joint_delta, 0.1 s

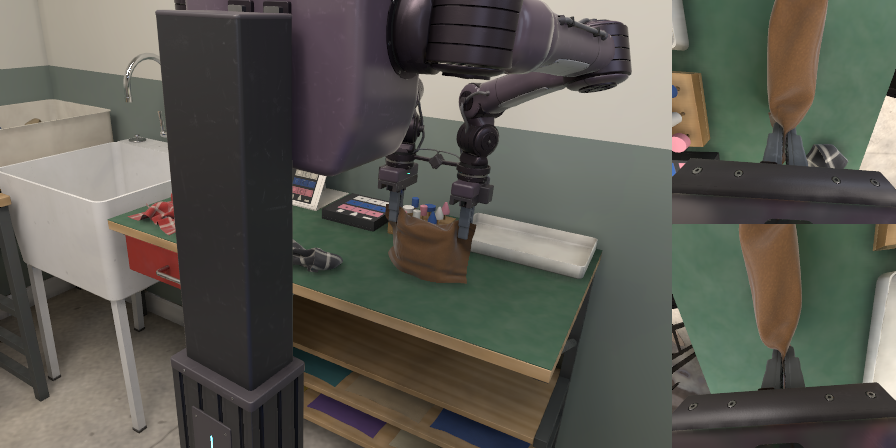R joints 83 19 -109 79 -69 0 57, 495 -86 940, -5 0 -100, 100 5 -5, 3. L joints 94 15 -127 84 -55 10 73, 487 84 940, -5 0 -100, -100 -5 5, 4. Torso joints 876. Base. Camera -565 -488 1404, 76 53 -38, 58 -81 2

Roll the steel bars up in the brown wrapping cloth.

R482495499489489522495499 L479495500489494521496496 B500500500
